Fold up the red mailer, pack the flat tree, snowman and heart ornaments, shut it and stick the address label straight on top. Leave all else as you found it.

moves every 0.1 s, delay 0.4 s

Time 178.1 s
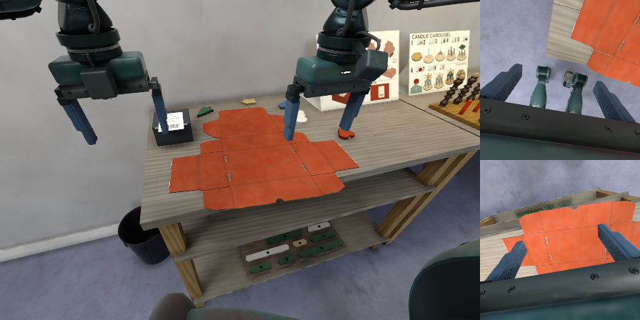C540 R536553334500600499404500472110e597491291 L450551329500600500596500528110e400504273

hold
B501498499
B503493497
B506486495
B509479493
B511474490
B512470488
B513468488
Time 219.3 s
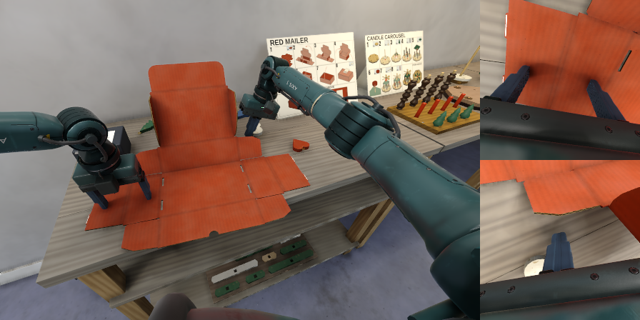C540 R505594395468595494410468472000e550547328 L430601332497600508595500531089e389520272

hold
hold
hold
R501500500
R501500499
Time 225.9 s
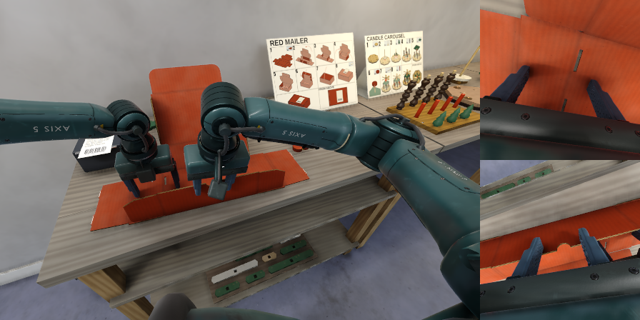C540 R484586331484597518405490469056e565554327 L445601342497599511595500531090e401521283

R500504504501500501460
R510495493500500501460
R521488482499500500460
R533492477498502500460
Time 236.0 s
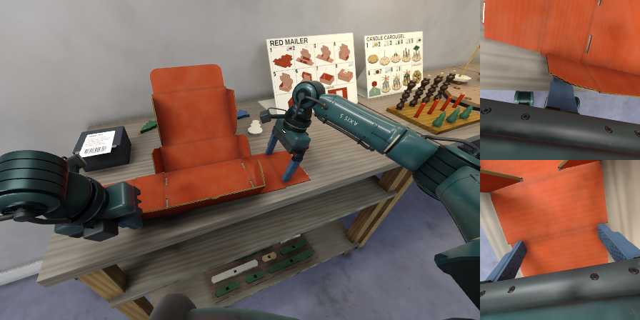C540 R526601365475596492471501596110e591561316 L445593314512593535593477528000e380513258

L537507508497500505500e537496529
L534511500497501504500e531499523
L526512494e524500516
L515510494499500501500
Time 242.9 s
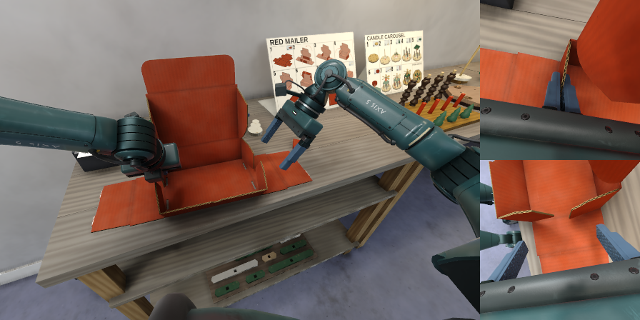C540 R519581355444581482469499595106e597560312 L448592350484583554596500529003e405510280

R464510490488500525500
R467511493489501520500
R478509498494501512500
R491508505
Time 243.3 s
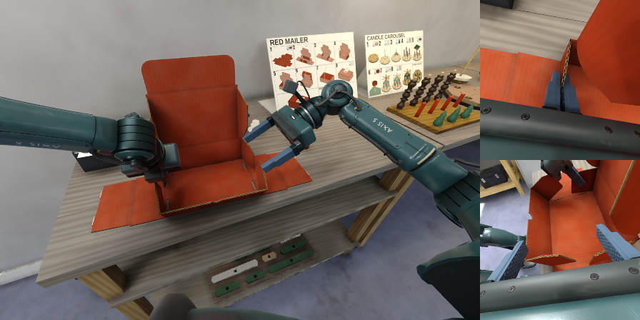C540 R505575346415546472469500595106e598570306 L448593350484583554596500529003e405510280

R497511508
R497515509499500499496
R496511508
R497507506500500499486
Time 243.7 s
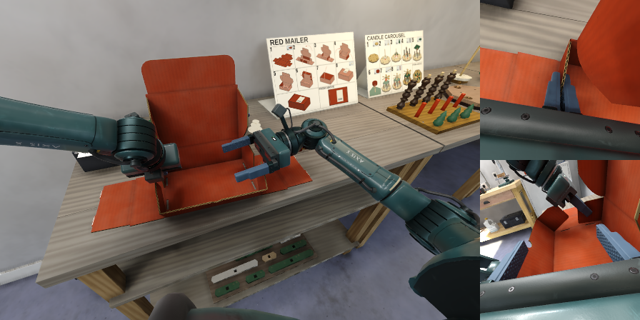C540 R492578342406514469469505595106e591584303 L448593350484583554596500529003e405510280

R497507504
R497507504500500500481
R497507504
R496507503500500501482
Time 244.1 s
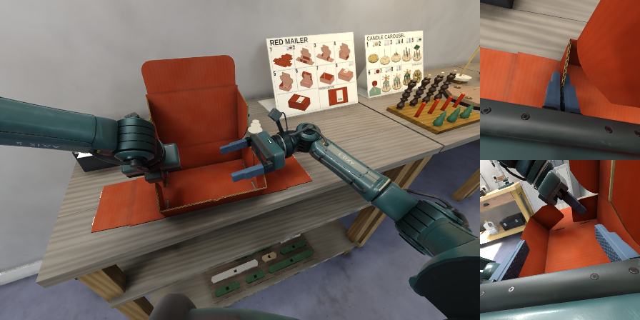C540 R490582346406514469469506595102e587585305 L448593350484583554596500529003e405510280

R496508504500500501500
R497508503501500501484
R497509504502500501500
R497509503502500501483
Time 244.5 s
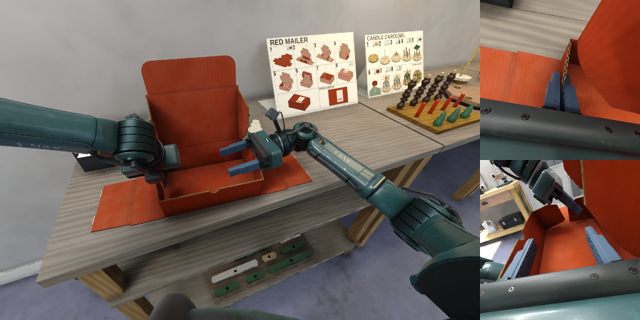C540 R489583348406515469469506595074e585585306 L448593349484583554596500528003e405510280

R498511502501500501500
R499511500
R500511499
hold
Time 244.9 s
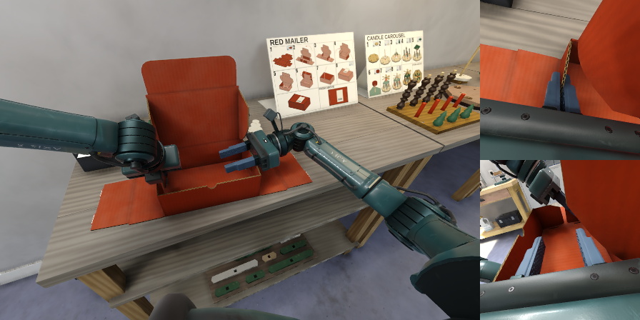C540 R488584349406515469469501595049e583585307 L448593350484583554596500528003e405510281

hold
L500502500498500499513
hold
hold
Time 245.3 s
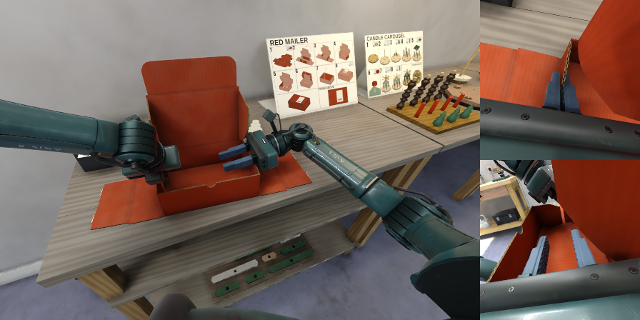C540 R487585350406515470469498595035e583585307 L448594350484583554596500528003e405510281

hold
L500498501
R500511500 L502486495
R500513500 L504472489499500500484
R499514500 L508465487500500500500
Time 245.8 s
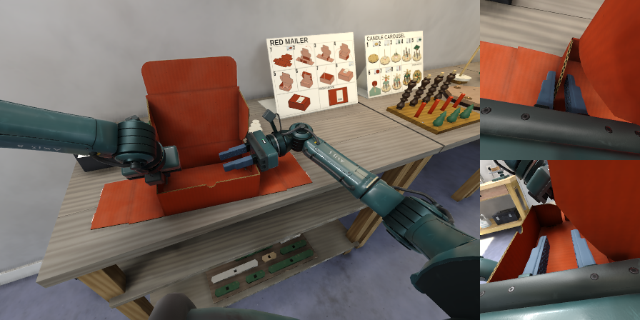C540 R487585350406516470469498595035e583585307 L448594349485583553596500528016e405511281

L512463489502500499500
R500513500 L520460491505500496500e503477486
L528457492508500494500
L534456495510501494500
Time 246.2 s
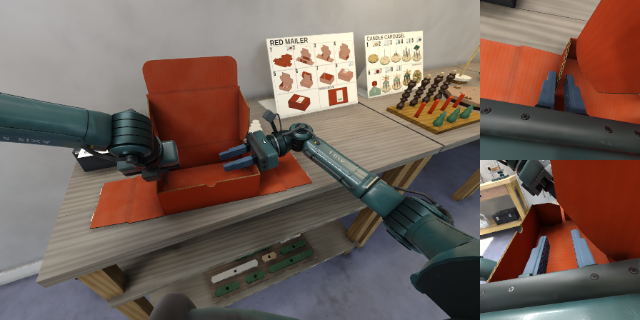C540 R487585350406516470469498595034e583585307 L449588347485584553596500528010e404507278

L535459501511501494500
L534468513510500497500
L533478525509499501500
L532488534509499504500
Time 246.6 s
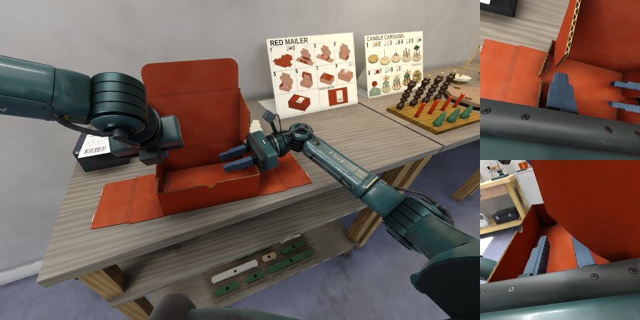C540 R487585350406516470469498595034e583585307 L457569342489580559596492528000e405497272

L527493538508499504500
L510495542505499502500e524507514
L494497547
L487505549
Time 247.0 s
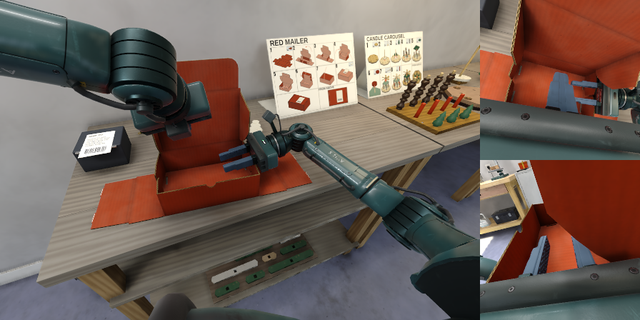C540 R487585350406516470469498595034e583585307 L472554346492570571595484526000e414492274

L486514547
L487522544
L488529541
L490533534
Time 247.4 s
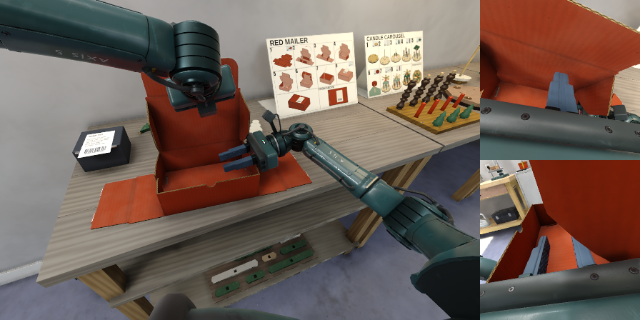C540 R487585350406516470469498595034e583585307 L478551364488564576595486526000e426495281

L493537526
L495538519
L498533509
L503506484
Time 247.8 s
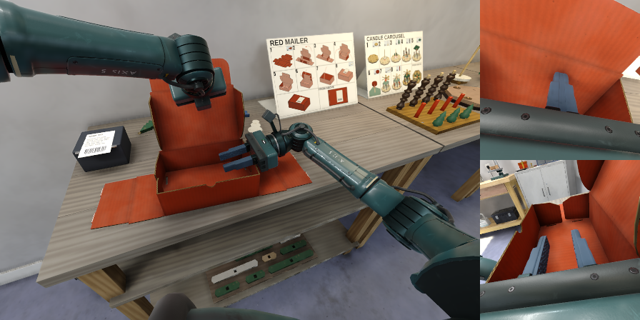C540 R487585351406517470469498595035e583585307 L473559383489564576595486526000e429507289

L508478459
L504468445e479456476
L497475441499500500540e476459472
L484485438498500500540
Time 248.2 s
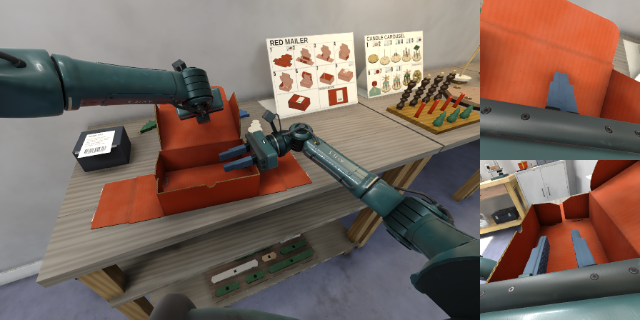C540 R487585350406516470469498595035e583585307 L470573391488563577596486526000e431517293

L471495440497500500540
L456505450492500500540
L445513460487501500540
L439518466485501500540e450504462
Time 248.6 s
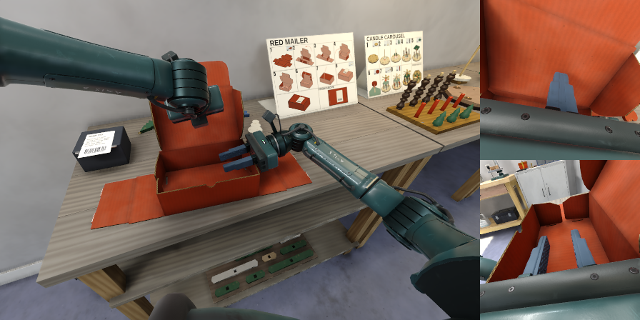C540 R487585350406516470469498595034e583585307 L472562369489563577596486525000e423501284

L438520470485501500534e454509461
L440527475486501499500e456521465
L445535481486501498500e458533472
L453546490487501497500e468540485
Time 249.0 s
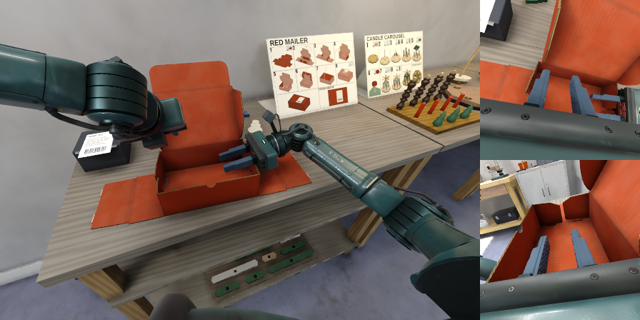C540 R487585350406516470469498595034e583585307 L454562346490571570596488526036e402496269

L464553499489501496500e478540496
L478554502493500497500e487534503
L491547502497500499500e493531507
L497535501e496524506
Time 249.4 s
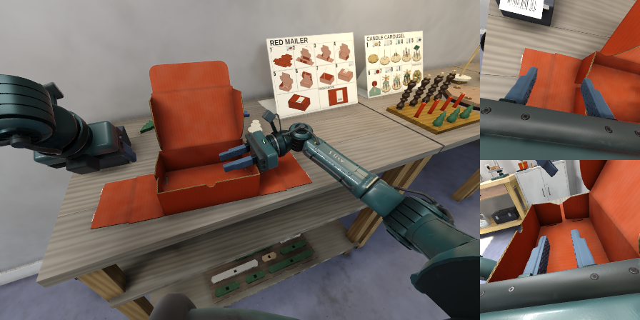C540 R487585350406516470469498595034e583585307 L429574335493584554596492526070e383505254

L499521502
L500510502
hold
hold
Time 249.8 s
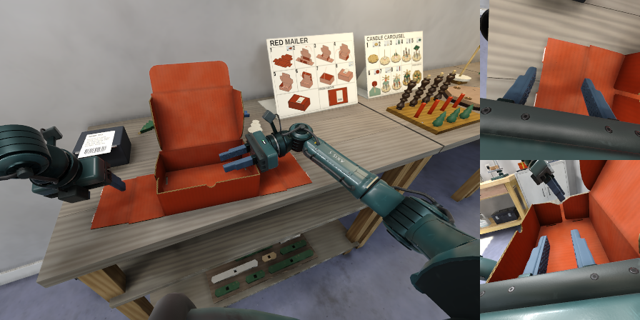C540 R487585350406516470469498595034e583585307 L418596334497590544596491526070e376521255

L508504503
L515503505
L516501505499501501500
L508499504499501504489
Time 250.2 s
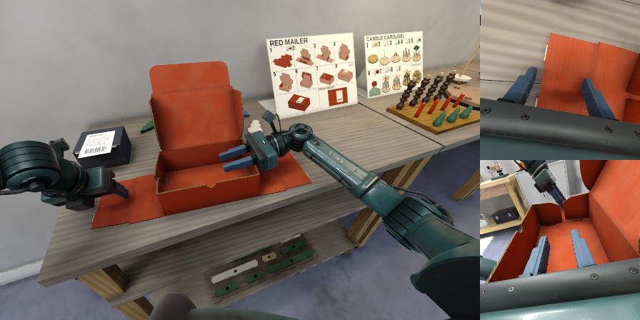C540 R487585351406516470469498595034e583585307 L417600334496589545596491526070e376524256

L507494503499501506500
L504489502498501505476
L502483501500501496500
L504478502504501486478
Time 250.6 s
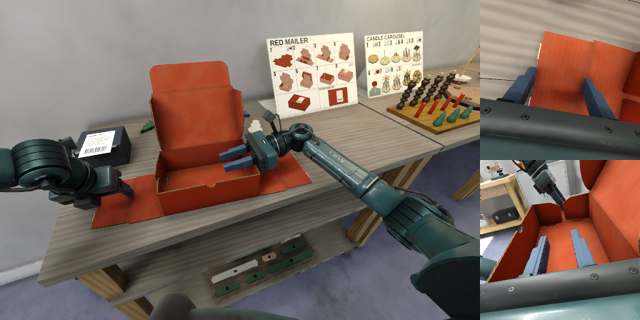C540 R487585351406516470470498595034e583585307 L420601335493590543596495527071e378523259

L508477503505501482500
L513478504505501482484
L520484504502501493500
L526492504499501505500
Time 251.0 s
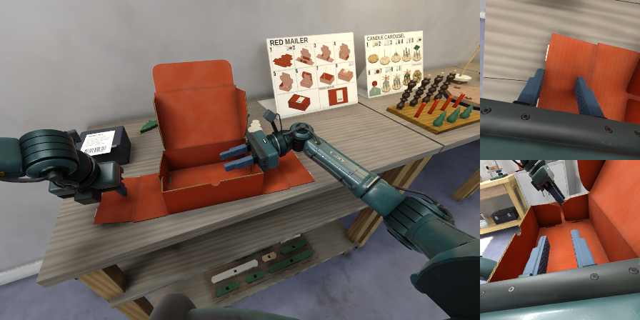C540 R488585351406517471470498595034e583585307 L420596335489590542596500526046e379520260

L530500504496501511500e525481533
L531509505495501512500e531483538
L530515504494500513500
L526518505494500515500
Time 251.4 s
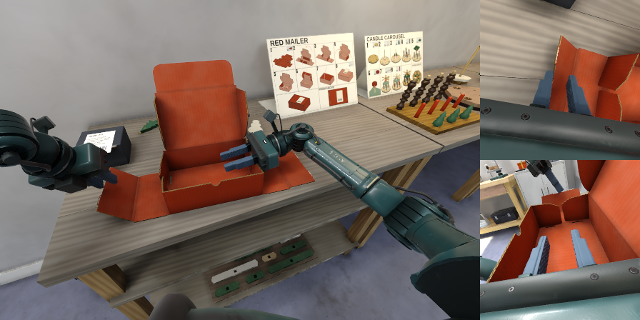C540 R488585351406517471470498595035e583585307 L423586336505588547595481526022e375520253

L521509506495500516500
L517509505496500514500
L511507503497500509500
L503503501498500504491
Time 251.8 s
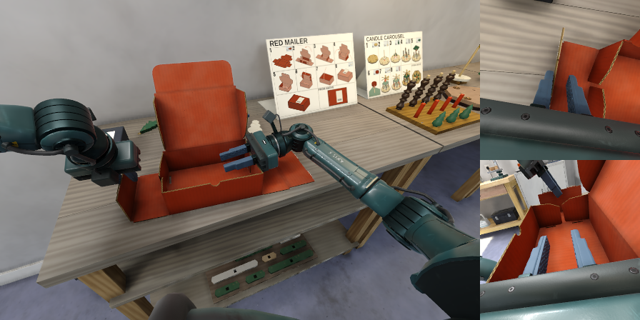C540 R488585351406516470470498595034e583585307 L434587337487590542596502526022e388513268

L487498497498500504500
L475494494498501506479
L479493496500500500500
L490492499502500493500
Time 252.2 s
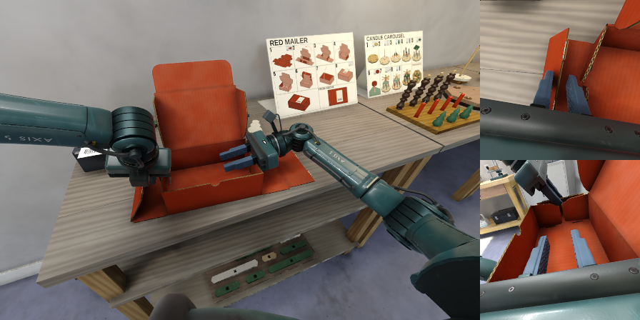C540 R488586351406516471470498595034e583585307 L441590339468587537594524525022e403511280

L496487501502500493500
L501480502501500496500
L509475504500500498500
L516474505500501499500e510486500
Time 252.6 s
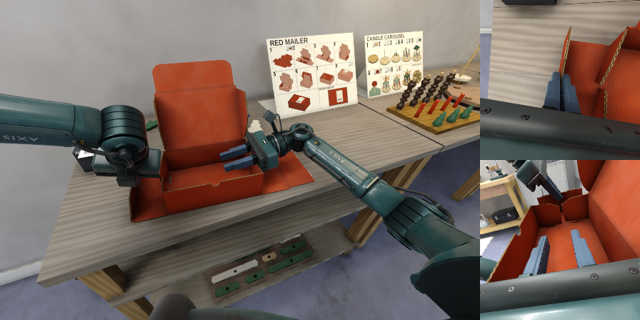C540 R488586351406516471470498595034e583585307 L435588337465587536593527525002e399510276

L521479507500501498500e513488503
L523484507
L515492505
L507499503501501496520
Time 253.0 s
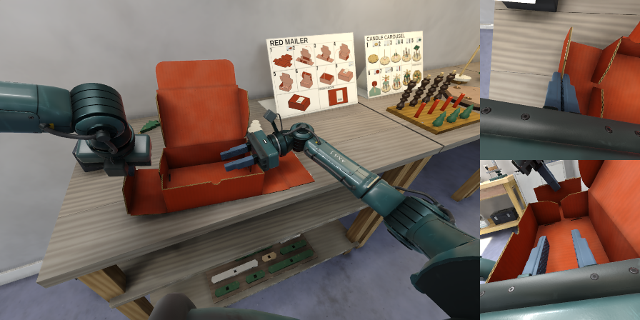C540 R488585351406517471471499596036e583585307 L435580338471588538595519526002e396507272

L493506499502501490500
L480509496504501484500
L471505494506501478500
L469498493507500475500
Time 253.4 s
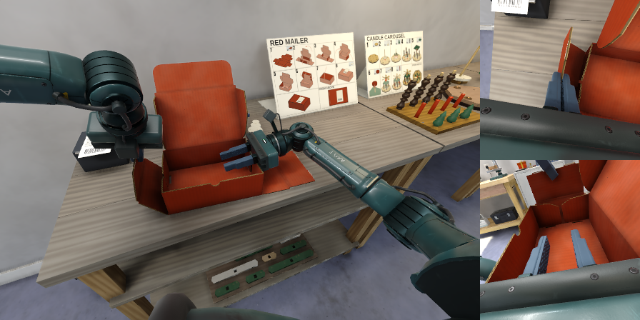C540 R488585351406517471470498595034e583585307 L442572339471588538594520526002e401503274

L470491493506500475500
L473488494505500478500
L483492497504500487500
L495498500
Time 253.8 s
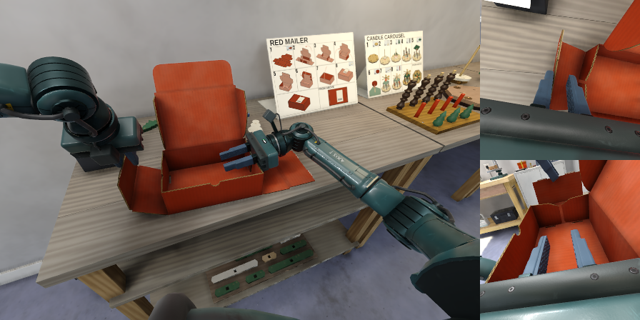C540 R488585351406517471470498595034e583585307 L435574337491590543597497526022e386509263

hold
L500501502
L498504501499500499500
L492520499501500495500e494510490
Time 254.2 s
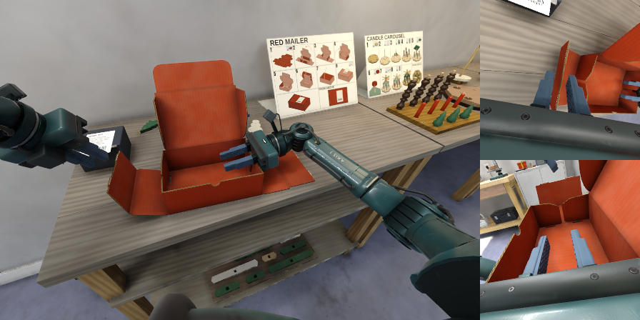C540 R488585351406517471470498595034e583585307 L424570335518584551591466524022e372520245

L489534497502500490506e490520484
L504527501502500490500e495515495
L522511507502500492500
L525504508502500493500
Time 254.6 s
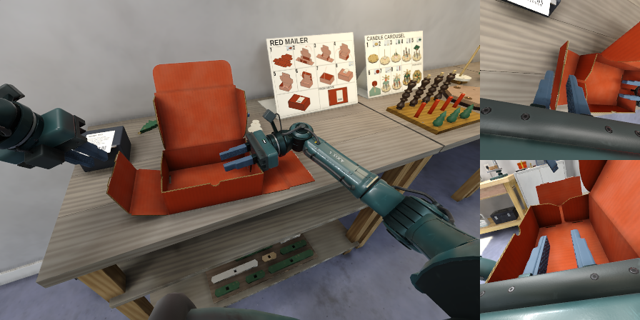C540 R488585351406516471470498595034e583585307 L424570334519584551591465524022e372520245

L518503506502500493509
L517505505502500491500
L519508506503500488514
L517513505503500488500
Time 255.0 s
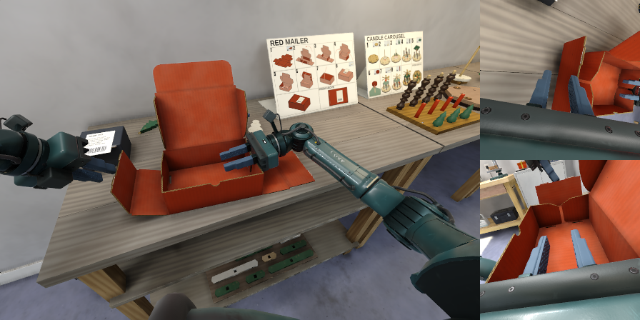C540 R488585351406516471470498595034e583585307 L426580335530579553585452523028e370526243

L513517505503500489519
L510519504502500490500
L508518503502500492515
L509511504
